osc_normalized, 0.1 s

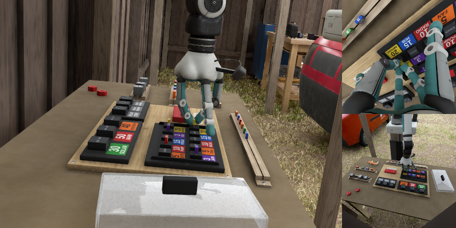R 516 160 912, 0 0 -100, 100 -4 0, 2, tips 0 -7 145, 96 -31 143, 6 8 147, -6 8 147, -100 -33 140. Base. Camera 592 1028 1153, -3 -96 -26, -100 0 8

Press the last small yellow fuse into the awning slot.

[-0.013, 0.003, -0.007, -0.006, -0.023, 0.001, 0.90, 0.000, 0.000, 0.000, 0.000, 0.000, 0.000, 0.000, 0.000, 0.000, 0.006, -0.005, -0.006, 0.000, 0.000, 0.000, 0.000, 0.000, 0.000]
